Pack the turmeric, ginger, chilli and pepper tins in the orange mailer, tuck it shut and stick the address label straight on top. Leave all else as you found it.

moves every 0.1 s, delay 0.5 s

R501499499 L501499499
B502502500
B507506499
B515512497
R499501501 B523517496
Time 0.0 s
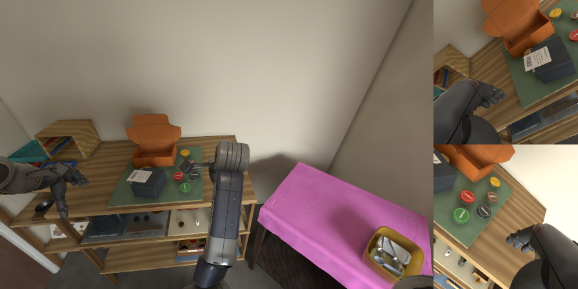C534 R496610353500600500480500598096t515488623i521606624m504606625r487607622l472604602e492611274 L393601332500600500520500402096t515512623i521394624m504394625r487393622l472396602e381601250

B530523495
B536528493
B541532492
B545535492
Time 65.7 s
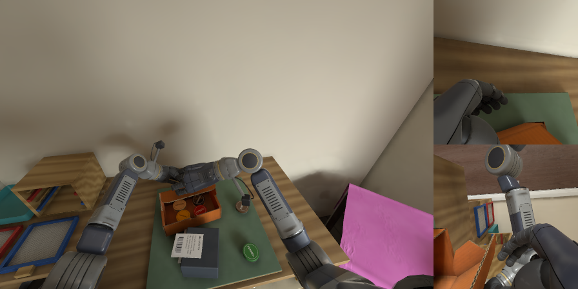C534 R470607348442567547425478438031t515524625i524570626m506569626r490540566l479539559e557624297 L466634379585552488519450416079t516501624i521406626m504406625r488406622l473405607e422611285

R503514494497498499500t503499500
R502515494497497499500
R502515495497497500500t503498501
R502515495497497500500t503498501 Lt501500500
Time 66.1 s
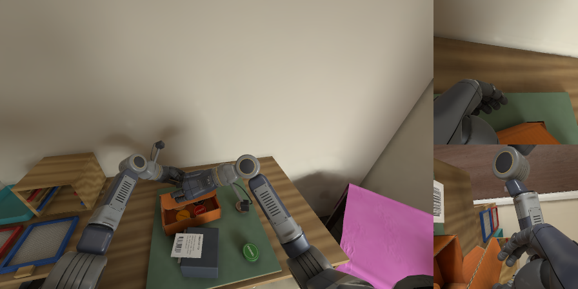C534 R469613345442569543426477436030t513525624i524570626m506569626r490540566l479539559e556625295 L466634379584552488519450415081t513502624i521406626m504406625r488406622l473405607e421611286

R501514495498497499500t502497501
R500510497
Rt500495501
hold
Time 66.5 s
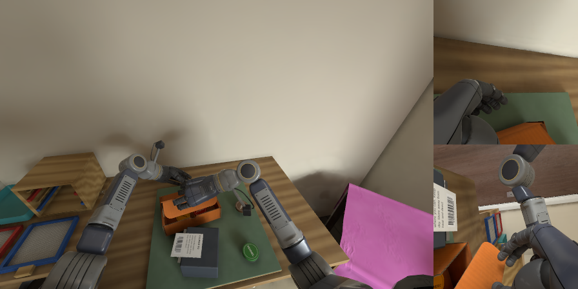C534 R471619342440571538428475435029t515526624i524570626m506569626r490540566l479539559e557627292 L466633379584552488519450415080t514501624i521406626m504406625r488406622l473405607e421611286

Rt499494501
R499501502
R498501505t499493501 L498500498500498500500
R498501507t499494500 L497500497500496500500
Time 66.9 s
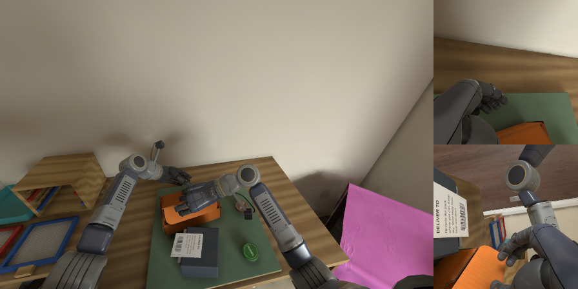C534 R471623340440572535430474433028t517527624i524570626m506569626r490540566l479539559e557629290 L466633379584552488519450415080t515501624i521406626m504406625r488406622l473405607e421611286

R498500507t499494500 L497499496500496500500
R498500508 L497499496500496500500
R497500508 L497500497500495500500
R497500508 L497500497500495500500
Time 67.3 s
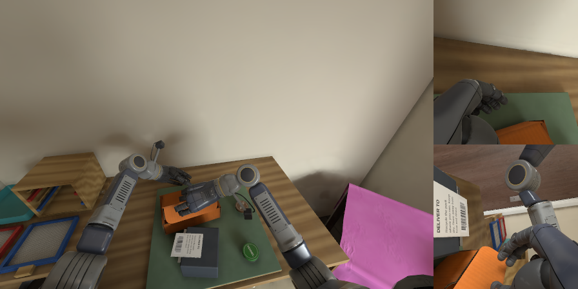C534 R471623341440572535430474433029t516526624i524570626m506569626r490540566l479539559e557629290 L466633379584552488519450415080t515501624i521406626m504406625r488406622l473405607e422611286

R497500508 L496500496500496500500
R497500508 L496500497500496500500
Rt500497501 L498500497
hold
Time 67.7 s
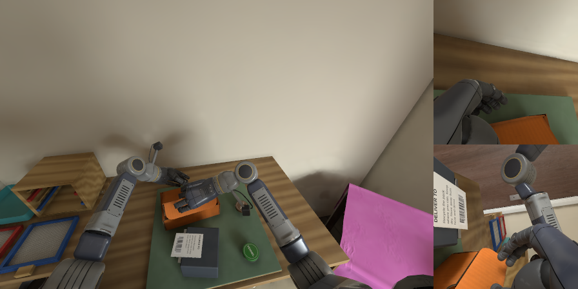C534 R470623344440572535430474433032t515523624i524570626m506569626r490540566l479539559e557627292 L465633378585552494525450417080t515501624i521406626m504406625r488406622l473405607e421614283

Rt499498501
hold
Rt499498501 Ll498500500
R501496498 L502499499
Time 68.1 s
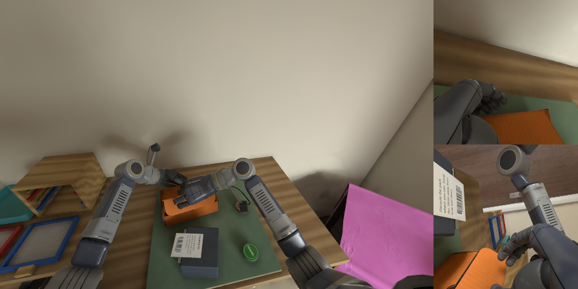C534 R469623347440572535430474433032t515522624i524570626m506569626r490540566l479539559e556626295 L463634378585552499530450419080t515501624i521406626m504406625r488406622l473405607e420616280

R503490495t498498500 L503498500
R504489492t498499500 L503497500l498500500
R505492489499501501500 L503497499
R505497486t501502500
R505501485500500500500 Ll499498499
R504502490 L501499499l499497499
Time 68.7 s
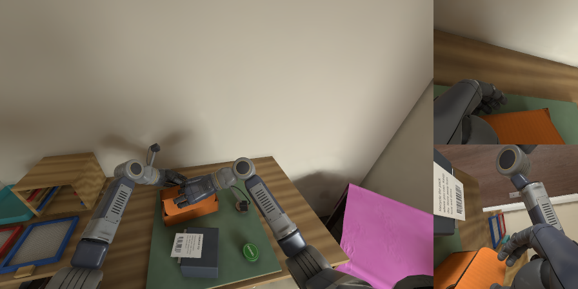C534 R469623347440572535430474433031t516523625i524570626m506569626r490540566l479539559e556625295 L463634377585552499530450419080t515501624i521406626m504406625r488406622l473404607e420616280

Lt499500500
R500500499 Ll500497499
Ll501499500
R500500499 Ll501501500
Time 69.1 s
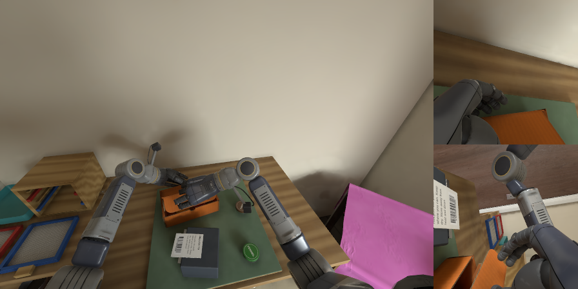C534 R471619343440572535430473434032t514522625i524570626m506569626r490540566l479539559e557627292 L464633378585552499530450419080t515501624i521406626m504406625r488406622l472406608e421616280

R501507501500499500500 L500499497t499499500
R501514503500498500500 L501499496500499500500
R500515505 L501499497500498500500l500501501
R498513506t501500500 Ll501501501
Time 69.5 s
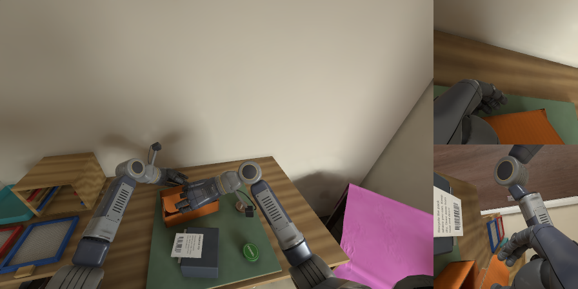C534 R472620341440572535430474434031t515524625i524570626m506569626r490540566l479539559e557628291 L464633378585552499530450419080t515501624i521406626m504406625r488406622l471403606e421616281

R497511508
R496510509t501499500 L500500499t500501500l500501500
R496509510 L501501498
R496508511t501497500 L501502498
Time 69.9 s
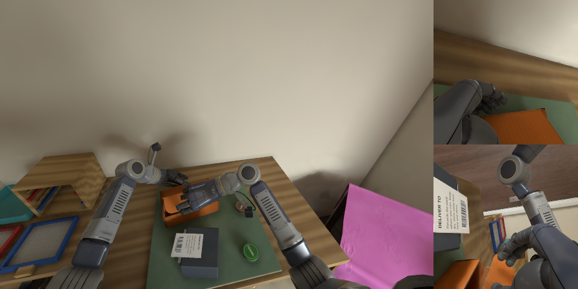C534 R472624342439572534431473433030t514525625i524570626m506569626r490540566l479539559e557628290 L464633377585552500531450419079t515500624i521406626m504406625r488406622l472405607e421616280

R496507509t500496500 L501503498l499499500
R497507506 L502505498
R499508503t499494500 L502509498l497498499
R500509500t498494501 L501512498t499499500
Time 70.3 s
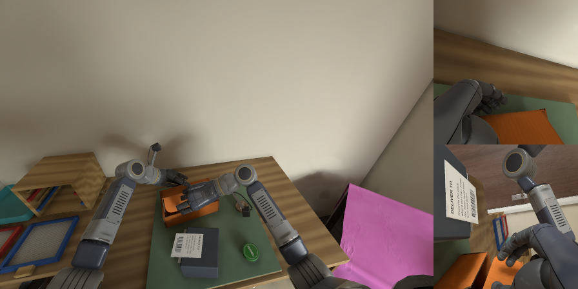C534 R471629346439572534431474433028t515526624i524570626m506569626r490540566l479539559e556628291 L464633377585552501531450419079t515500624i521406626m504406625r488406622l473405607e421617280

R501510497t498493501 L501513498
R502510495t497493501 L502515497t498497500
R503505494 L502514497l496498499
R503499493t497494501 L502514497t496495501
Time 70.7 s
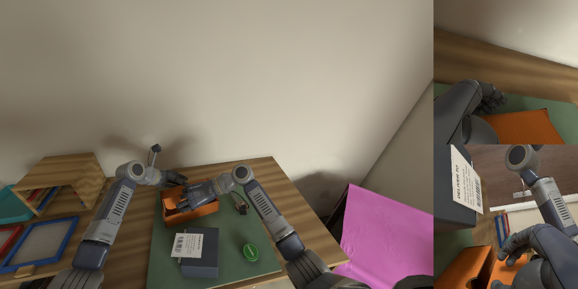C534 R469632349439572534431474433027t517527624i524570626m506569626r490540566l479539559e555627293 L464634377585552501531450419081t516502624i521406626m504406625r488406622l474404607e421617280

R504493491t496495501e505500497 L502513498t494494501l496497499
R504487490 L501512499t493492501
R503477494t496499500 L500511500t492490501
R501471497t498501500 L500510501t492489501
